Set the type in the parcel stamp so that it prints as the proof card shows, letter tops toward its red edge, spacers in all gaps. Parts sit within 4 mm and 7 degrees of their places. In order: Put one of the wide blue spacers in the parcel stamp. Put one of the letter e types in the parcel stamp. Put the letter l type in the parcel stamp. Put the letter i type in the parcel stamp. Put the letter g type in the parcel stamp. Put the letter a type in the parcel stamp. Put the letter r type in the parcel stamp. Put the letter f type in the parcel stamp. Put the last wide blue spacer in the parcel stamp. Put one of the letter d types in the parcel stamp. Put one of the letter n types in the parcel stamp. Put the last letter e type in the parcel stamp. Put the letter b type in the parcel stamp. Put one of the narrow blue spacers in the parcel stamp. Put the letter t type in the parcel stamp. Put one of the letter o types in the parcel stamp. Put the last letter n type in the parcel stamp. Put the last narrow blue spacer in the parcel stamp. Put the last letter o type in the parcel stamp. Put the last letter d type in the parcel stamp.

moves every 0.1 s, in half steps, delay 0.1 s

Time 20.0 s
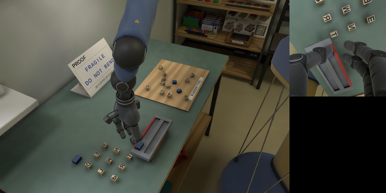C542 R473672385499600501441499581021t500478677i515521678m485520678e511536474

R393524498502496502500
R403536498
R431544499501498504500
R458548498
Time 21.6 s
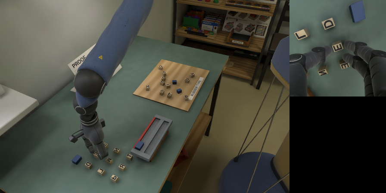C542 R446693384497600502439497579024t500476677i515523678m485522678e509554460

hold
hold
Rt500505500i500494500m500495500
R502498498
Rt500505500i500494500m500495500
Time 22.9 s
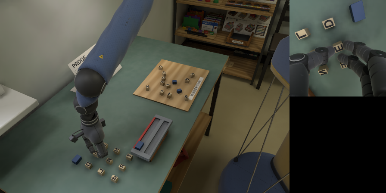C542 R446691384497600502439497579009t500483675i515519678m485510675e509553461

R506452501500502498500
R516446503499502496500
R532436504497502493500
R556436507496502491500
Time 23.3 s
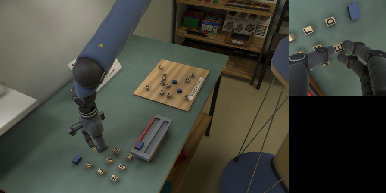C542 R447682384498600501439498580009t500483675i515519679m485509675e509546463

R583448512496502489500
R601466515496502489500
R608482519496502489500e503486560
R607494516496502489500e502496555
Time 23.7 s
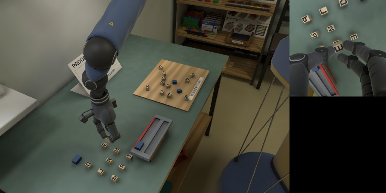C542 R466671387505600497441505580009t500483675i515519679m485509675e511537479

R603500516496502489500e500504551
R591502513496502489500
R575506512498502491500
R554510506499500494500
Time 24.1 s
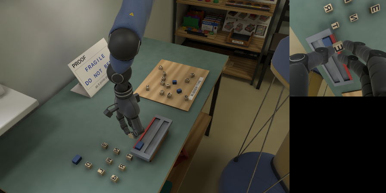C542 R484670390510599495442510581009t500483675i515519679m485509675e511536488

R532514502
R516512499
R506504499
hold
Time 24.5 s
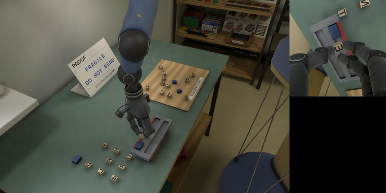C542 R492673391512599494443512581009t500483675i515519679m485509675e511539491

hold
hold
R503506496500502500500
R505514495500504502500t500508498i500486495
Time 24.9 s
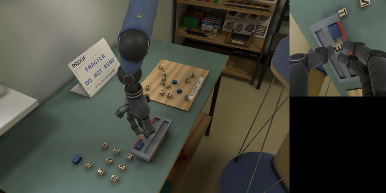C542 R492673392513599494443512581009t500483675i515519679m485509675e511539491

R503516496500504502500
R500512498
R500510498
R500510498
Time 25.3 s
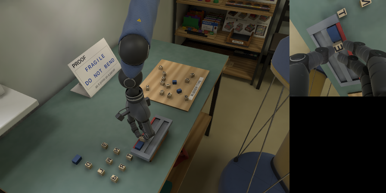C542 R491677391512599494444512582009t500483676i515519679m485509675e510541491

R500508500
R500508500
R503504496503500507500
R505502493508500514500
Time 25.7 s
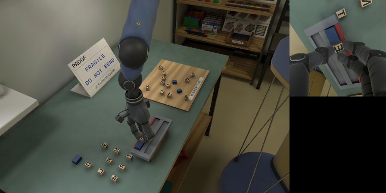C542 R491679391510599494444511582009t500482676i515519678m485509675e510542490

R506502491509500518500
R506502491509500516500
R505502495506500509500
R502500498
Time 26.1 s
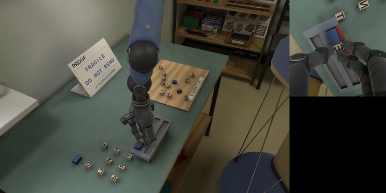C542 R492680390500600500444501583009t500483676i515519678m485509675e510540485

hold
hold
Rt500507497i500489496m500499500
Rt500502499i500496499
Rt500499500i500501500m500501500
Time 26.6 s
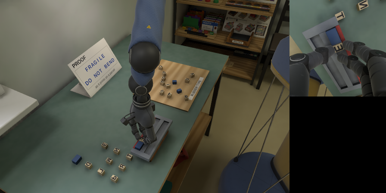C542 R492680390500600500443500582009t500482676i515519678m485509675e510540483

Rt500498500i500502500m500503500
Rt500497500i500503500m500505500
Ri500503500
hold
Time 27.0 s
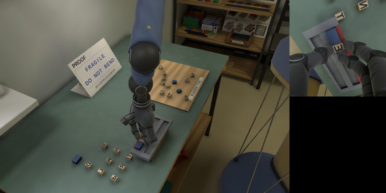C542 R492680390500600500443500582014t500480676i515521678m485512675e510540483

Rt500498500
R502498498i500502500
R502492498
R502486498
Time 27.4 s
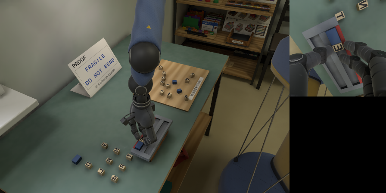C542 R491680390500600500444500583017t500478676i515522678m485514675e510540484

R502472498i500499500m500503501
R499464496m500505502
R486466487i500498500m500505502
R470474476500498500500m500504502
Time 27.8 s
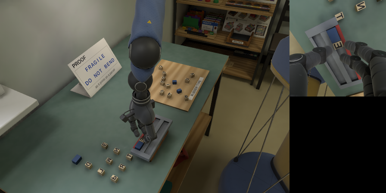C542 R491675390500600500444500583019t500478676i515522678m485516676e511537484

R444484461502496502500m500503501
R424492449m500502501e499504431
R410500438502496502500
R401504434502496502500
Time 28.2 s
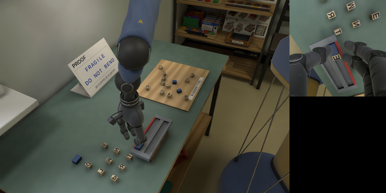C542 R477672381499600501442499581021t500478676i515521678m485520678e511536470

R404520437501496504500
R415534443501496504500
R438548460501496504500
R464552475
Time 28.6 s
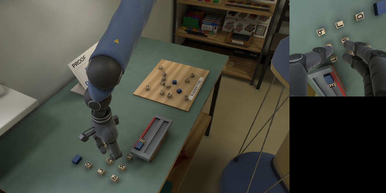C542 R459676370499600502440498580021t500478676i515521678m485521678e511543455

R486542489
R497526495
R500512500
hold
